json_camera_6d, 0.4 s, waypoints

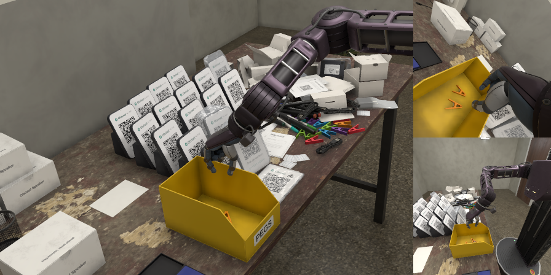R 34 74 1073, 10 86 51, -92 -11 37, 16, tips 12 20 104, 13 59 106, 6 37 62, -8 34 55, -18 33 50. Camera 1521, -10 -86 -50
{"arm": {"position": [0.034, 0.074, 1.073], "rotation": [-0.374, 0.504, -0.779, -0.922, -0.112, 0.371], "gripper": 0.016, "thumb": [0.012, 0.020, 0.104], "index": [0.013, 0.059, 0.106], "middle": [0.006, 0.037, 0.062], "ring": [-0.008, 0.034, 0.055], "little": [-0.018, 0.033, 0.050]}}

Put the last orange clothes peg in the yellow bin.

{"arm": {"position": [0.133, -0.002, 1.153], "rotation": [-0.648, 0.440, -0.622, -0.755, -0.263, 0.601], "gripper": 0.016, "thumb": [0.012, 0.020, 0.104], "index": [0.013, 0.059, 0.106], "middle": [0.006, 0.037, 0.062], "ring": [-0.008, 0.034, 0.055], "little": [-0.018, 0.033, 0.050]}}
